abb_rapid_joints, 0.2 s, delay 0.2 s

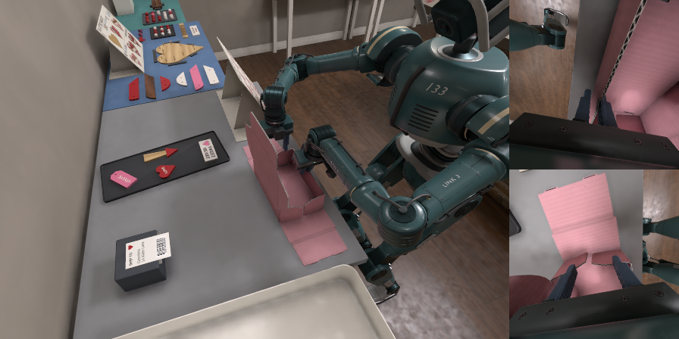R joints 69 39 -68 102 76 -101 -34, 457 -164 82, 0 0 -100, -100 -5 0, 65. L joints 74 17 -88 104 75 -71 0, 383 -70 48, 2 -34 -94, 100 6 0, 14. Torso joints 367. Base. Camera 695 557 756, -15 -69 -71, -96 27 -5
T_ROB_R: MoveAbsJ [69.0,38.5,-68.5,102.1,75.6,-101.0,-33.9], vmax, fine, tool0;
T_ROB_R: g_MoveTo 64.8;
T_ROB_L: MoveAbsJ [74.3,16.9,-87.7,103.9,74.8,-71.2,0.1], vmax, fine, tool0;
T_ROB_L: g_MoveTo 13.6;
Set_torso [366.7];
Set_base [0.0,0.0,0.0];

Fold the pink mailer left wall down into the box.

T_ROB_R: MoveAbsJ [68.5,38.4,-69.0,101.6,75.1,-100.6,-34.0], vmax, fine, tool0;
T_ROB_R: g_MoveTo 64.9;
T_ROB_L: MoveAbsJ [77.9,20.7,-83.7,108.0,79.8,-75.3,1.7], vmax, fine, tool0;
T_ROB_L: g_MoveTo 19.5;
Set_base [0.1,0.0,0.0];
